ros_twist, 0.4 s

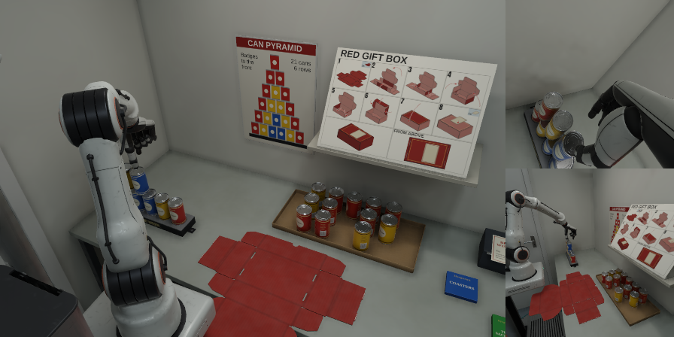R 530 392 258, -1 4 -100, 86 51 1, 41, tips 21 23 177, 21 110 178, 9 61 105, -14 57 94, -30 56 84. Base. Camera -332 -517 1011, 72 38 -58, 42 -90 -6

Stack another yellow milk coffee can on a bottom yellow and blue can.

twist: {linear: {x: 0.027, y: -0.291, z: -0.017}, angular: {x: 0.13, y: 0.05, z: -0.73}}
gripper: {position: 0.041}
thumb: {thumb_x: 0.000, thumb_y: 0.000, thumb_z: 0.000}
index: {index_x: 0.000, index_y: 0.000, index_z: 0.000}
middle: {middle_x: 0.000, middle_y: 0.000, middle_z: 0.000}
ring: {ring_x: 0.000, ring_y: 0.000, ring_z: 0.000}
little: {little_x: -0.001, little_y: -0.003, little_z: 0.000}
cmd_vel: {linear: {x: 0.000, y: 0.000}, angular: {z: 0.000}}
